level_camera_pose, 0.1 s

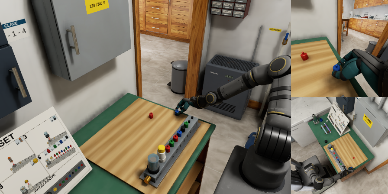R 152 727 920, -65 74 -15, -18 4 98, 8, tips 13 24 104, 13 54 105, 5 36 62. Base. Camera 1579, -1 57 82, 100 2 0
R538682480435574485482504598008t500500500i500500500m500500500 B500500500

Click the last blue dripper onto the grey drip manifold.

R538682480435574485482504598000t501511497i502490497m500500497
